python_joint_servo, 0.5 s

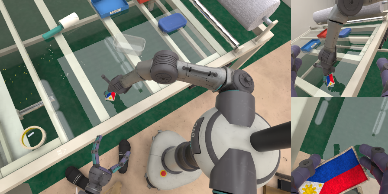R joints 102 -2 4 66 120 20 -15, 481 -194 12, 42 -22 -88, -34 -94 7, 40, tips 0 -26 95, 8 25 97, -8 26 96. L joints 129 44 36 90 30 -71 -45, 348 95 313, -15 -98 -11, -89 18 -41, 80, tips 0 46 96, 8 -45 97, -8 -45 97. Torso joints 302. Camera 292 144 813, 1 -39 -92, -97 -22 8
right.servo_j([1.774, -0.030, 0.079, 1.147, 2.097, 0.352, -0.265])
right.gripper.move(0.040)
right.move_thumb(0.000, -0.026, 0.095)
right.move_index(0.008, 0.025, 0.097)
right.move_middle(-0.008, 0.026, 0.096)
left.servo_j([2.245, 0.763, 0.630, 1.562, 0.528, -1.233, -0.790])
left.gripper.move(0.080)
left.move_thumb(0.000, 0.046, 0.096)
left.move_index(0.008, -0.045, 0.097)
left.move_middle(-0.008, -0.045, 0.097)
torso.move(0.302)

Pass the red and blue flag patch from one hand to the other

right.servo_j([1.817, -0.206, -0.012, 1.271, 2.113, 0.329, 0.009])
right.gripper.move(0.043)
right.move_thumb(0.000, -0.029, 0.097)
right.move_index(0.008, 0.026, 0.097)
right.move_middle(-0.008, 0.026, 0.097)
left.servo_j([2.010, 0.804, 0.699, 1.730, 0.452, -0.859, -1.334])
left.gripper.move(0.046)
left.move_thumb(0.000, 0.031, 0.096)
left.move_index(0.008, -0.025, 0.097)
left.move_middle(-0.008, -0.025, 0.097)
